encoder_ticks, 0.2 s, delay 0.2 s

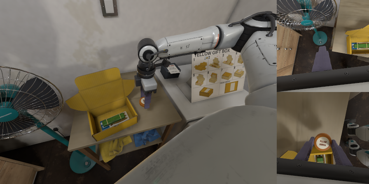R joints 109 57 -112 119 -84 81 -11, 392 -251 966, -1 -2 -100, -94 34 0, 57. L joints 142 49 -110 114 -71 86 -119, 442 210 1195, 37 0 -93, 0 -100 0, 0. Torso joints 397. Base. Head -33 46. Camera 138 -44 1368, 58 -38 -72, -55 -84 0
3287,2698,775,3402,1092,2971,1927,57,3666,2603,799,3344,1242,3023,693,0,397,0,0,2048,1669,2569

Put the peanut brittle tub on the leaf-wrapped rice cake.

3235,2437,813,3280,1115,2924,1932,54,3665,2603,799,3343,1243,3023,692,0,397,0,0,2048,1668,2569
